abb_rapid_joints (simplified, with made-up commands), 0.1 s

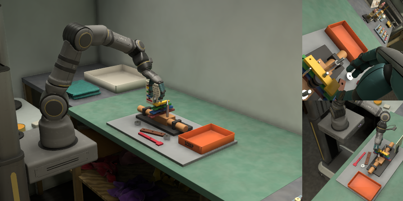R joints 28 17 36 100 -50 73 108, 480 -83 154, 0 0 -100, 12 -99 0, 35, tips 13 15 105, 20 63 106, 5 64 106. Torso joints 528. Base. Camera -522 -1301 711, 59 73 -34, 78 -63 -1
MoveAbsJ [27.8,17.4,35.6,100.4,-49.7,73.1,108.2], v10, fine, tool0;
g_MoveTo 35.5;
Set_thumb [12.7,15.5,104.6];
Set_index [20.3,63.4,105.5];
Set_middle [5.0,63.7,105.6];
Set_torso [527.6];
Set_base [0.0,0.0,0.0];

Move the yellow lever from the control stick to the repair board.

MoveAbsJ [24.9,21.7,34.6,95.8,-49.8,78.9,114.2], v200, fine, tool0;
g_MoveTo 35.7;
Set_thumb [12.9,15.6,104.7];
Set_index [20.2,63.1,105.5];
Set_middle [5.4,63.4,105.6];
Set_base [-0.1,-0.1,0.0];
